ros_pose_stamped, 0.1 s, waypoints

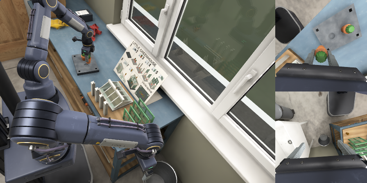R 361 -391 1106, 0 0 -100, 0 100 0, 110. L 394 474 914, 0 0 -100, 59 80 0, 41. Base. Camera 141 -576 1845, 38 53 -76, 90 -42 16
right_pose: {position: {x: 0.3612, y: -0.3910, z: 1.1064}, orientation: {x: 0.000, y: -1.000, z: 0.000, w: 0.001}}
right_gripper: {position: 0.1100}
left_pose: {position: {x: 0.3940, y: 0.4736, z: 0.9141}, orientation: {x: 0.312, y: 0.950, z: -0.001, w: 0.000}}
left_gripper: {position: 0.0405}
base: {forward: 0.0000, left: 0.0000, turn_left: 0.000}

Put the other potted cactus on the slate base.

right_pose: {position: {x: 0.3612, y: -0.3912, z: 1.1063}, orientation: {x: 0.000, y: -1.000, z: 0.000, w: 0.001}}
left_pose: {position: {x: 0.3926, y: 0.5372, z: 0.8834}, orientation: {x: 0.312, y: 0.950, z: -0.002, w: 0.001}}
left_gripper: {position: 0.0305}
base: {forward: 0.0001, left: 0.0002, turn_left: 0.000}
